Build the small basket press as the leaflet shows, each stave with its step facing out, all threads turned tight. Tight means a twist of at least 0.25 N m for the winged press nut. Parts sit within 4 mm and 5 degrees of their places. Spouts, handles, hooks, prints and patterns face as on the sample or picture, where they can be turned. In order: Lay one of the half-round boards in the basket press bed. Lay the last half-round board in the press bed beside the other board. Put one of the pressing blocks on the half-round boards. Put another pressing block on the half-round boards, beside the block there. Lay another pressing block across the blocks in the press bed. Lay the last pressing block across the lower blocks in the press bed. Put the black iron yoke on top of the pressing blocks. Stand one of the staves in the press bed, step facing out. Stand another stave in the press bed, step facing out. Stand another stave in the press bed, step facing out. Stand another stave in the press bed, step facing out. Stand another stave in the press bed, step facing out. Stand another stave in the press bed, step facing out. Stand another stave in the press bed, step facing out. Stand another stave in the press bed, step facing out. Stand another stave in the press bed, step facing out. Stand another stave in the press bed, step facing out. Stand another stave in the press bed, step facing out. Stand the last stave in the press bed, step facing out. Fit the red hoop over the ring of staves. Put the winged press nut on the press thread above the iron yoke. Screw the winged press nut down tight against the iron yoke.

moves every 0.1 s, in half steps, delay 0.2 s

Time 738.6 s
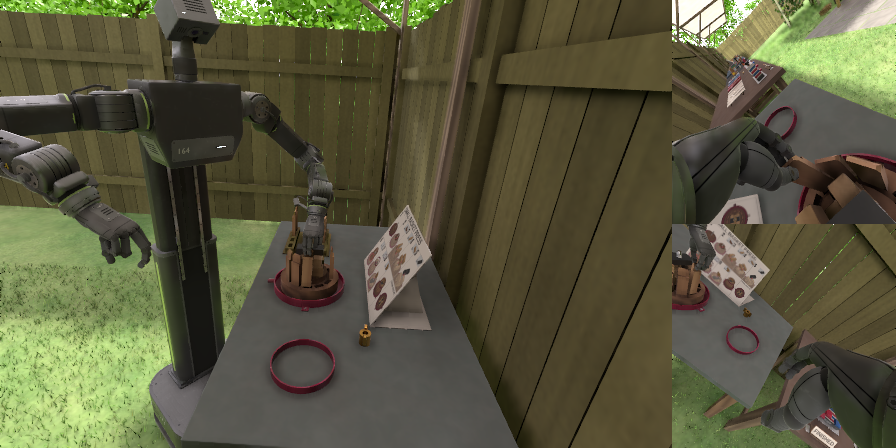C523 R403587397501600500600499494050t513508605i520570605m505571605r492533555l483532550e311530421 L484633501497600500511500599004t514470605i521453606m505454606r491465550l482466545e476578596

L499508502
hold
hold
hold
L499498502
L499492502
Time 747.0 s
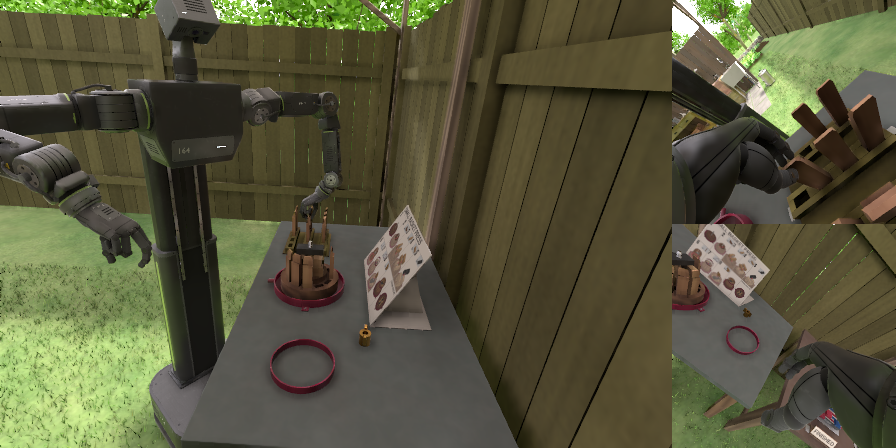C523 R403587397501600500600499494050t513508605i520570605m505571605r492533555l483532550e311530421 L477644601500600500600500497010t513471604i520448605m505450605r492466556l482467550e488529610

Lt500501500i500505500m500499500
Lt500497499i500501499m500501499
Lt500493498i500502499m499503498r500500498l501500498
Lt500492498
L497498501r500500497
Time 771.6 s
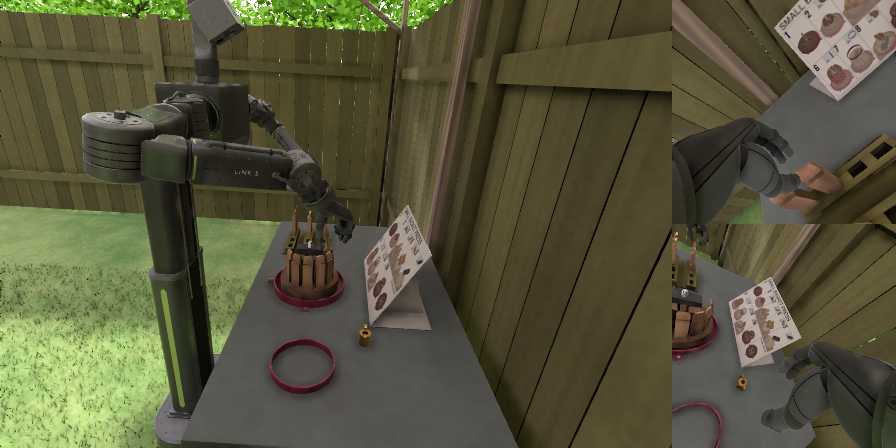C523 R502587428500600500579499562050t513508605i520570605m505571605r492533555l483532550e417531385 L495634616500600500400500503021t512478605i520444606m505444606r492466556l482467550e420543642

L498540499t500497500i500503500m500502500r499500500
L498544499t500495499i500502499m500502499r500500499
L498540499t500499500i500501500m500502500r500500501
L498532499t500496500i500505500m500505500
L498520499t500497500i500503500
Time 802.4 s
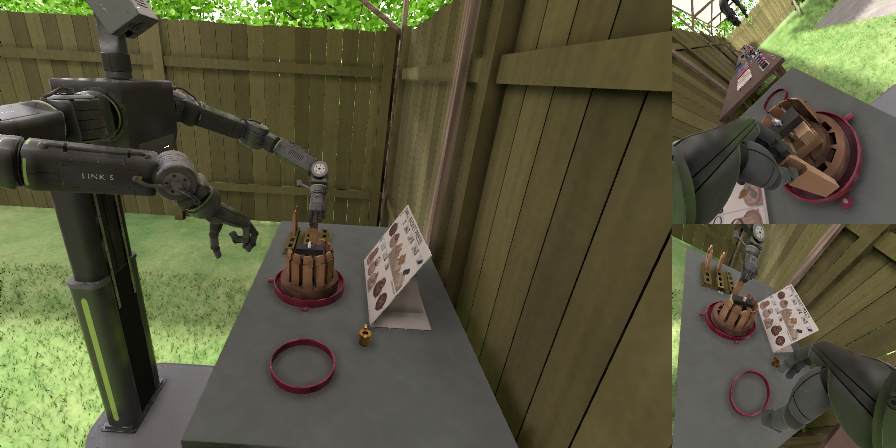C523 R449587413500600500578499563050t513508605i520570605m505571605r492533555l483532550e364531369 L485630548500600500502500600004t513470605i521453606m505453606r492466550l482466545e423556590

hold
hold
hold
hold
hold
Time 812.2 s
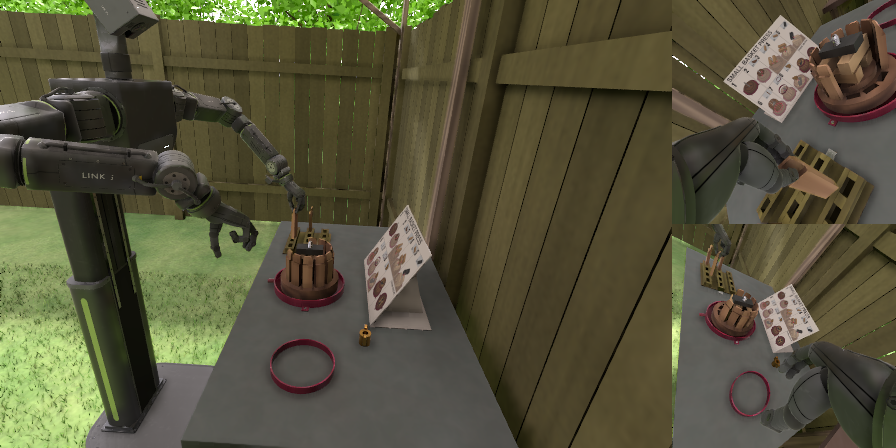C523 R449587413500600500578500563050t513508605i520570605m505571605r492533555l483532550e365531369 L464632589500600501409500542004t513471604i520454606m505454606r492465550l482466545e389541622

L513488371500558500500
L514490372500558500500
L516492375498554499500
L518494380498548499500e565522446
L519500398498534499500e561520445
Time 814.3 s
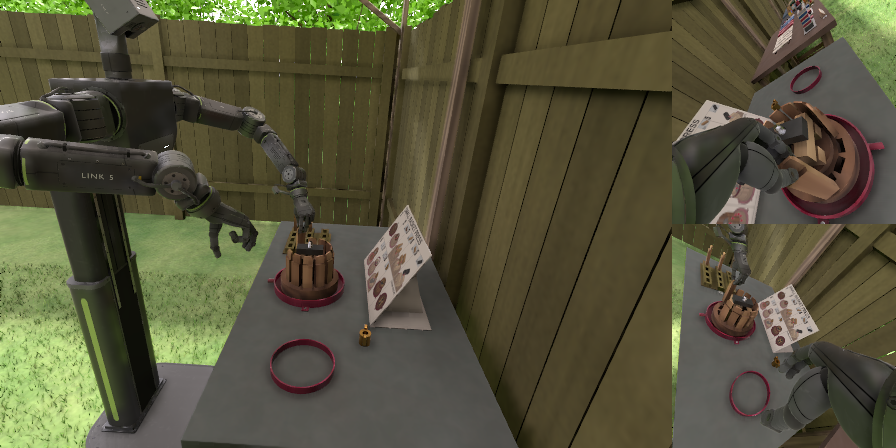C523 R449587413500600500578499563050t513508605i520570605m505571605r492533555l483532550e364531369 L474631540500600501452500588005t513471604i520454606m505454606r492465550l482466545e417547602

L501504487496504499500
L500504489496504499500
L500504489496506499500
L500506494
L499510497498502499500
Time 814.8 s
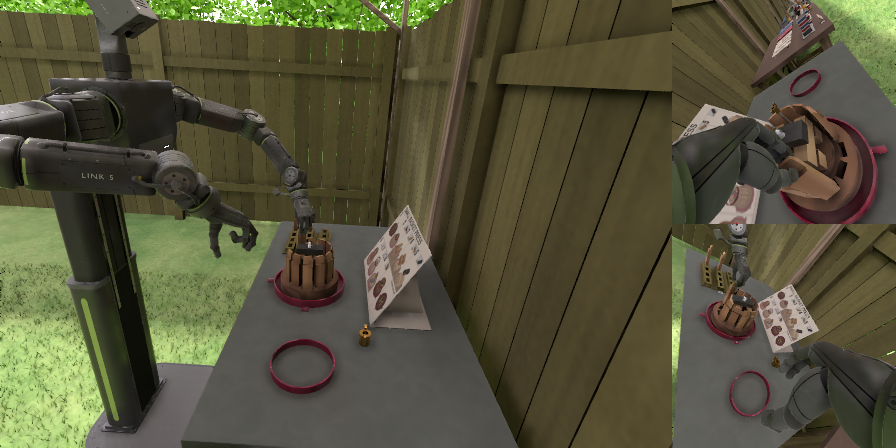C523 R449587413500600500578499563050t513508605i520570605m505571605r492533555l483532550e365531369 L475632537501600498455502589005t513471604i520454606m505454606r492465550l482466545e417550600

L498512499
L497510501
L497508501
hold
hold
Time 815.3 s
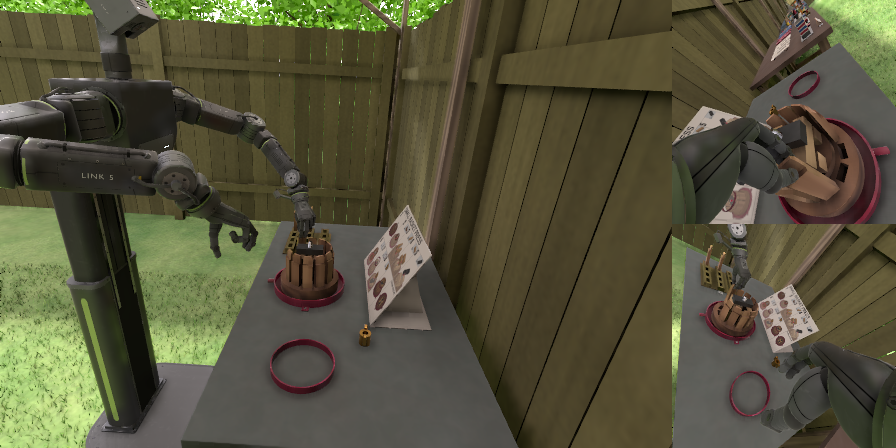C523 R449587413500600500578499563050t513508605i520570605m505571605r492533555l483532550e364531369 L475635536501600497456504590005t513471604i520454606m505454606r492465550l482466545e417552599

L497498501
hold
L497500501
L497508501
L497516501
L497522501501500498500
L497522501
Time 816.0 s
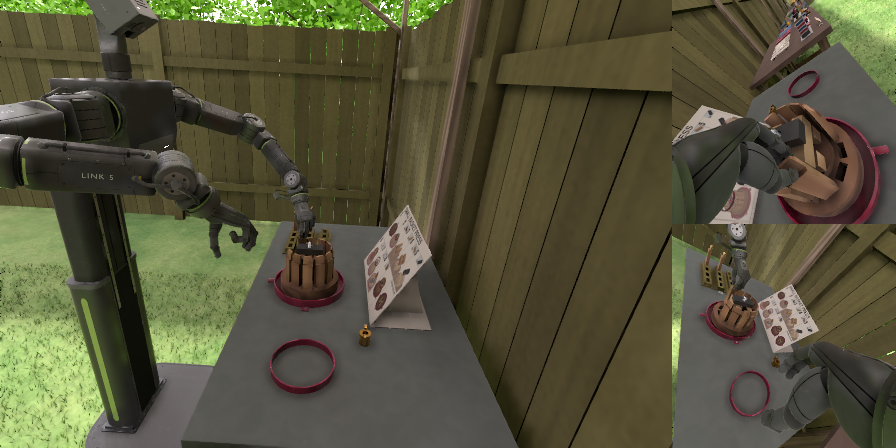C523 R449587413500600500578499563050t513508605i520570605m505571605r492533555l483532550e364531369 L475636536501600497456504590005t513471604i520454606m505454606r492465550l482466545e417553599

L497520501
L499514502
L497508501
hold
hold
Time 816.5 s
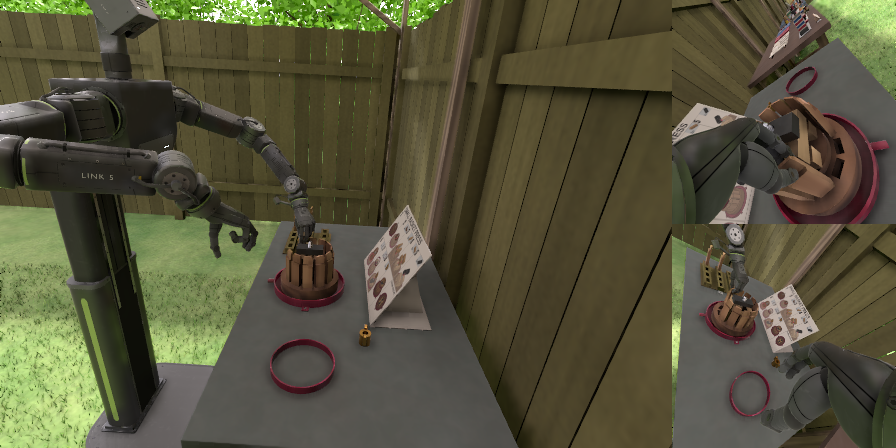C523 R449587413500600500578499563050t513508605i520570605m505571605r492533555l483532550e364531369 L475641536502600497456504590005t513471604i520454606m505454606r492465550l482466545e417556597

Lt499496499i500503499m500503498
L497498503t500499500i500501500m500501500
Lt500501500i500499500m500499500
L496496505t500501500i500498500m500498500
L497488503t500502500i500498500m500498500
L497476503t500499500i499500500m500501500
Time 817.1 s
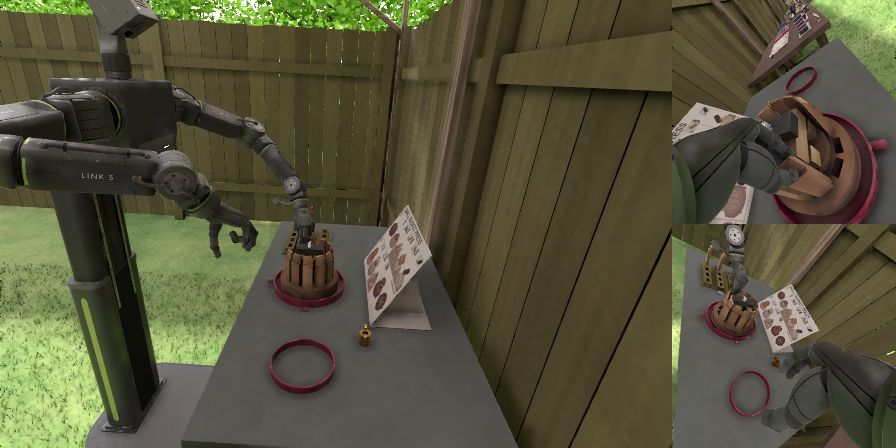C523 R449587413500600500578499563050t513508605i520570605m505571605r492533555l483532550e365531369 L475641537502600497456504590006t513472605i520454606m505454606r492465550l482466545e417557597

L497460501t500502500i500496500m500497500r500500501l500500501e504472510
L498450506498498499500t500506500i500491500m500491500r500500502e502462516
L500440526498490499500t500506500r500500503l500500502e493456527
L499440556500480500500t500503500i500494500r500500503l500500502
L500458591501470503500l500500502
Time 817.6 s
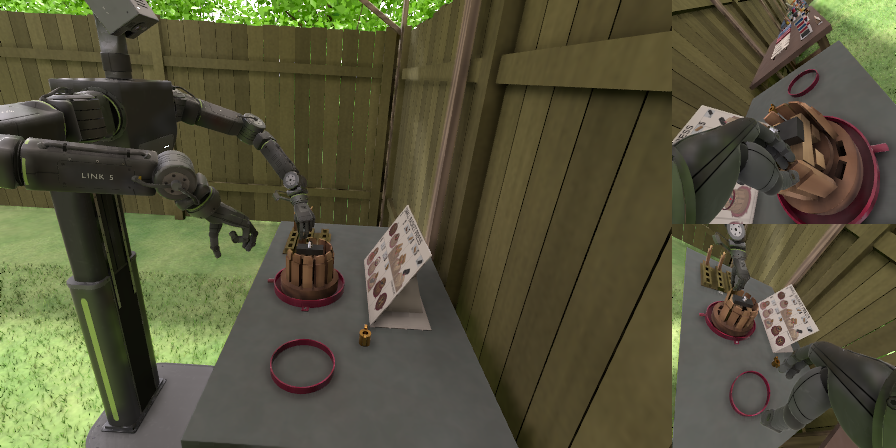C523 R449587413500600500578499563050t513508605i520570605m505571605r492533555l483532550e364531369 L475635537502600497456504590012t513475604i520449606m505450606r492466551l482466546e417552600

L501484617501462503500m500500499r500500502
L501502632501456503500l500500501
L501510636500454500500l500500501e451484541
L503512637502452501500r500500501
L504512635502452501500
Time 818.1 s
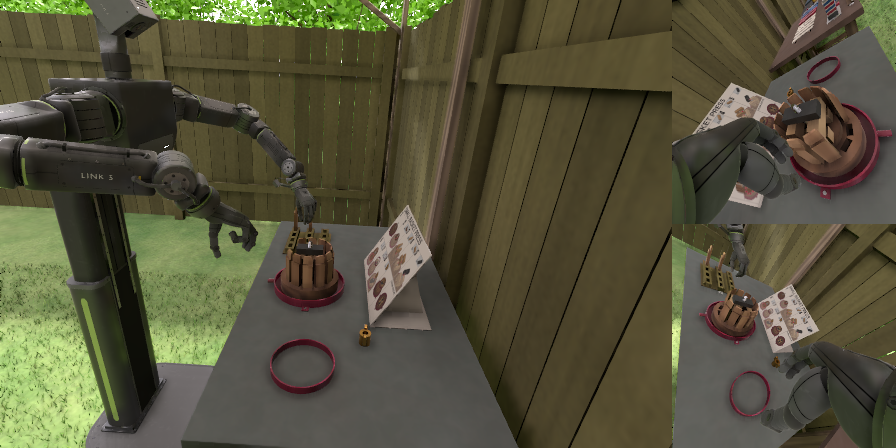C523 R449587413500600501578499563050t513508605i520570605m505571605r492533555l483532550e364531369 L475628557502600498436503577021t513478604i520443606m505444605r492466554l482466548e408545610

L504514635502454501500r500501501l501501501
L501514636501454503500
L503512637502454501500
L501512636502454501500
L504512635502454501500
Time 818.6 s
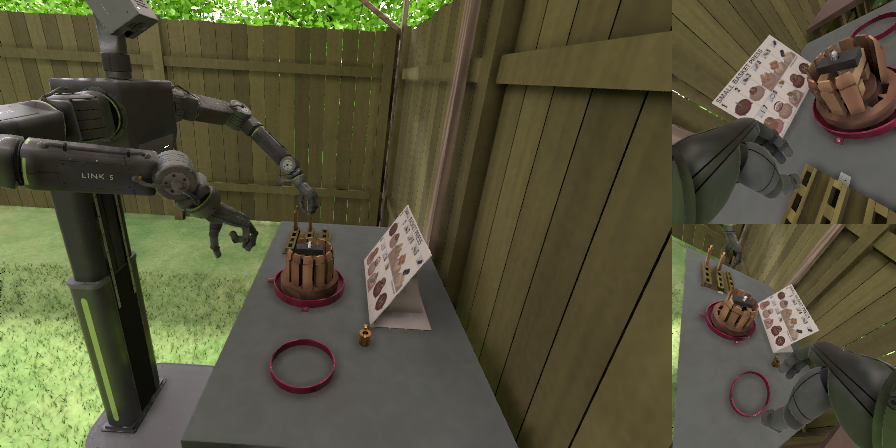C523 R449587413500600500578499563050t513508605i520570605m505571605r492533555l483532550e365531369 L477631587502600499413502549021t513478604i520443606m505444605r492466555l482467549e399543617

L502512634502454501500e497508501
L503512622502458501500
L503510607500464500500
L501506578500472500500
L501504552502482501500
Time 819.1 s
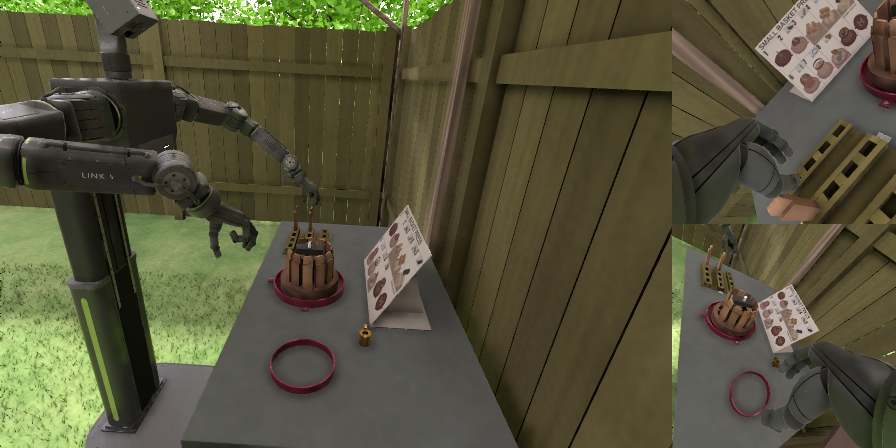C523 R449587413500600500578499563050t513508605i520570605m505571605r492533555l483532550e365531369 L477634617501600499401501516021t513478604i520443606m505444605r492467555l482467550e396545618

L500500526502490501500
hold
hold
hold
hold
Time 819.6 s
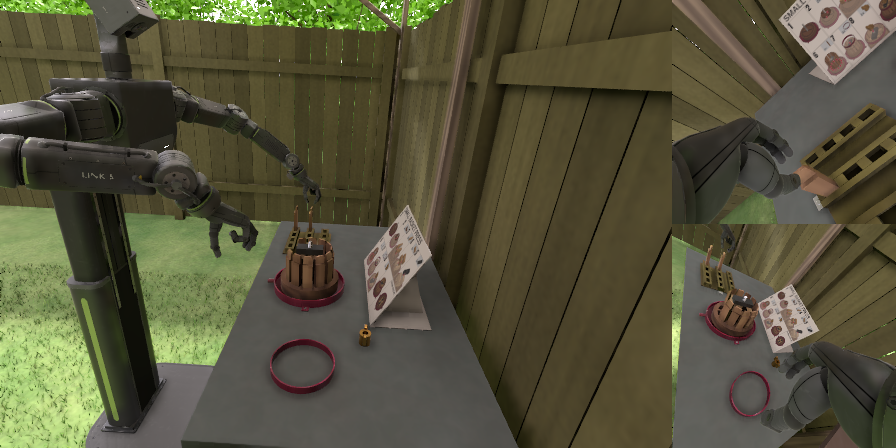C523 R449587413500600500578499563050t513508605i520570605m505571605r492533555l483532550e365531369 L478635628500600499400500502021t513478604i520443606m505444605r492467555l482467550e396547618

hold
L499500497
L500498496
hold
hold
hold
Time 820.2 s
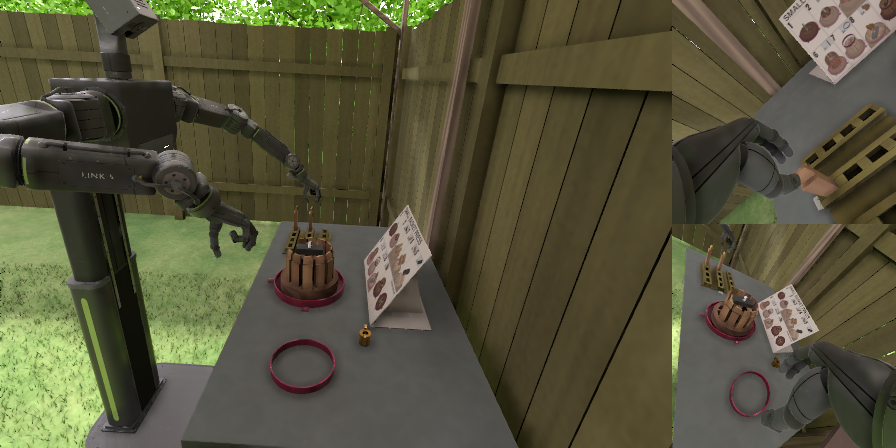C523 R449587413500600500578499563050t513508605i520570605m505571605r492533555l483532550e365531369 L478635628500600500400500502021t513478604i520443606m505444605r492467555l482467550e396547617

hold
L498512499t500497500i500504499m500502500
L498526499t500496499m500501500
L498540499500502500500t500494499i500505499m500502500r500500498l500500498
L497542501t500496500i500504500m500504500r500499500l500500501
L498538499i500504500l500500501
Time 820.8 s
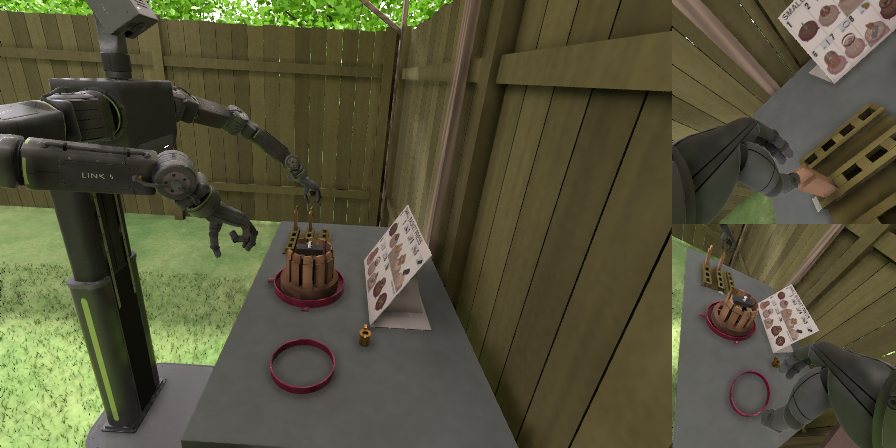C523 R449587413500600500578499563050t513508605i520570605m505571605r492533555l483532550e365531369 L478637628500600500400500503018t513476604i520446605m505445605r492467555l482467550e397549617

L496530500t500498500i500504500m500504500r500500501
L496518499t500497500i500504500m500504500
Lt500496500i500504500m500504500
Li500504500m500505500
Lt500502500i500499500m500503500
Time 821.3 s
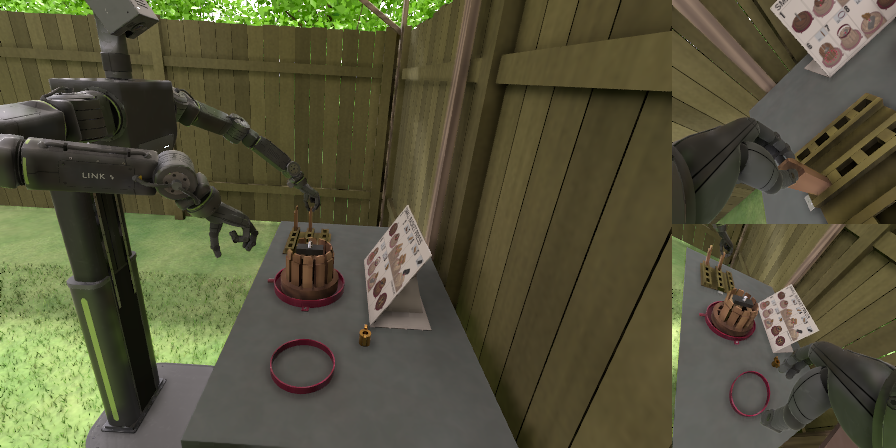C523 R449587413500600500578499563050t513508605i520570605m505571605r492533555l483532550e365531369 L478645628500600500400500503008t513471604i520452605m505450605r492466556l482467550e398556613

Lt500496498i500502499m500501499r500500499l500500499
Lt501493498m500501499r500500498l500500498
Lt501492498i499503499r500500497
L497496501i499503499l501500498
L498482499t500495499m499502499r500500498l501500498
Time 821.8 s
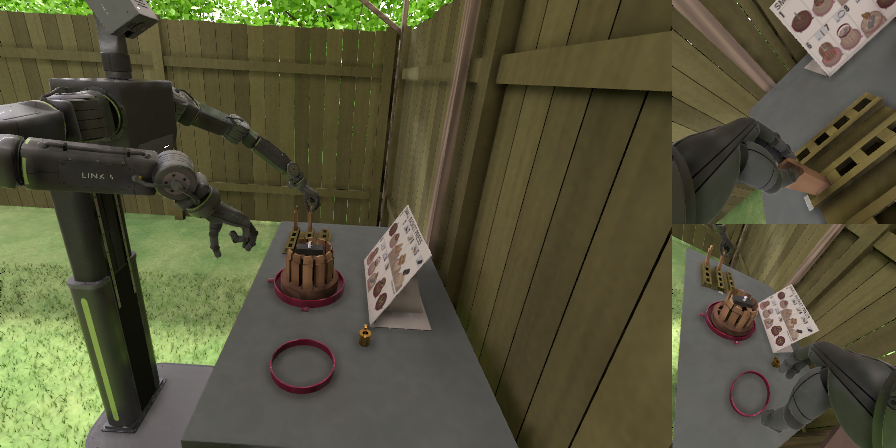C523 R449587413500600500578499563050t513508605i520570605m505571605r492533555l483532550e365531369 L478645628500600500400500503005t513471604i520453605m506452605r492466555l482467549e398556613

L498466499r500500498
L498448495r500500498l500500498
L495440485500502500500
L488448450500508500500e494432521
L477466413500514500500e495438517
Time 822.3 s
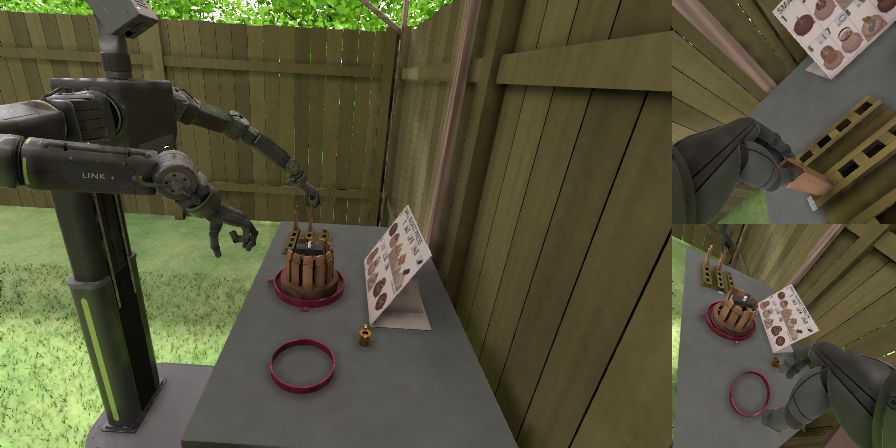C523 R449587413500600500578500563050t513508605i520570605m505571605r492533555l483532550e365531369 L478640628500600500400500504005t512470604i520453605m505452605r492466551l483467547e397552615

L470480387500518500500t501494498r499499499l500499499e495456513
L466488374497520501500e487480510
L468490369498520499500
L468490369500520500500
L468490369500520500500
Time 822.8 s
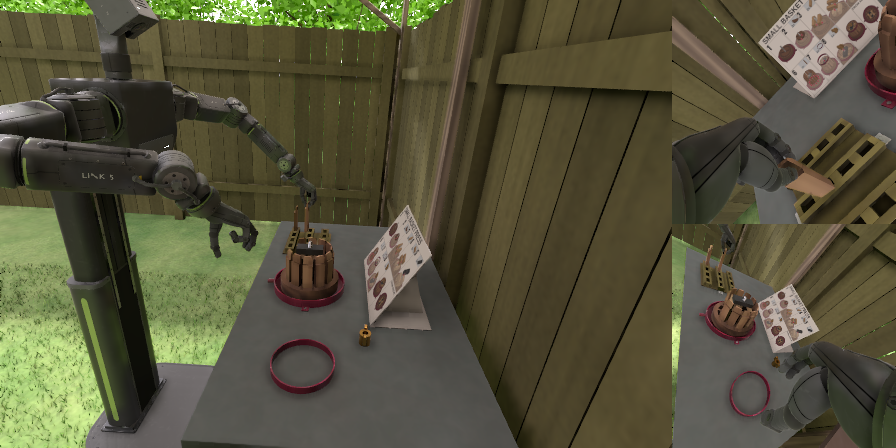C523 R449587413500600500578500563050t513508605i520570605m505571605r492533555l483532550e365531369 L474633610500600500401500513005t512470604i520453605m505452605r491466550l482466545e395541619

L470490371500522500500
L469492373498522499500
L469492373498522499500
L470492371498520499500e529520481
L469492373500520500500e535520477
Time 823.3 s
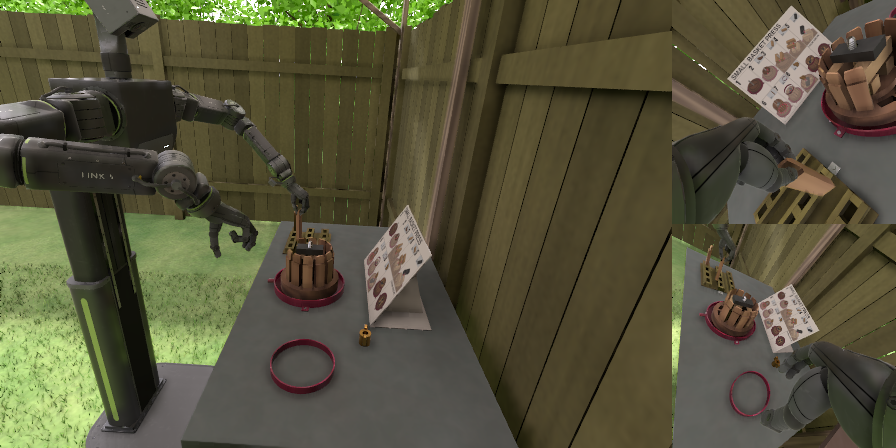C523 R449587413500600500578500563050t513508605i520570605m505571605r492533555l483532550e365530369 L468631581500600501404500529005t512470604i520453605m505452605r491466550l482466545e393544620

L469492373500520500500e542522471
L469492373500520500500
L472494377498520499500
L478496382498520499500
L500502403497514501500
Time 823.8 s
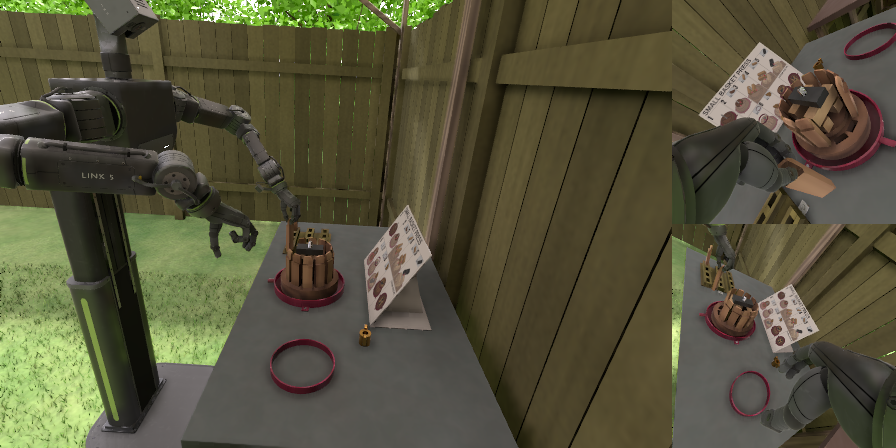C523 R449587413500600500578499563050t513508605i520570605m505571605r492533555l483532550e365531369 L461630553500600501410500544005t512470604i520453605m505452605r491466550l482466545e400548615

L523506427499508502500
L533508455500504500500
L530506473
L518502488
hold
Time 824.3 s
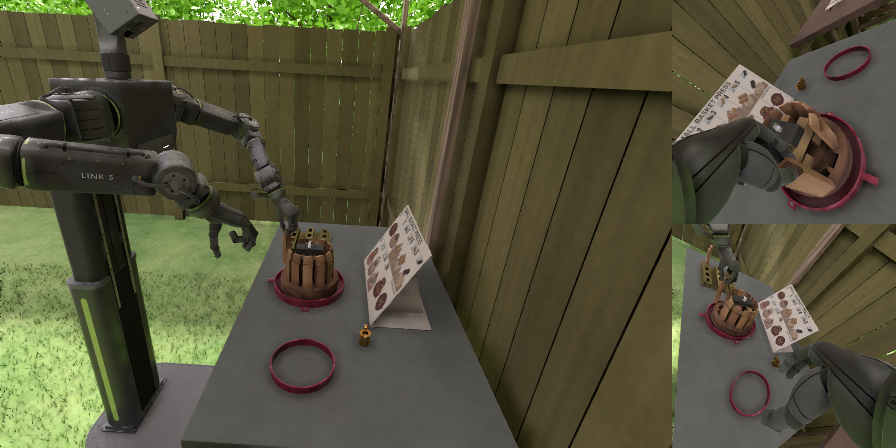C523 R449587413500600500578499563050t513508605i520570605m505571605r492533555l483532550e365531369 L463630532500600500415500552005t512470604i520453605m505452605r491466550l482466545e411554605

hold
hold
hold
hold
hold
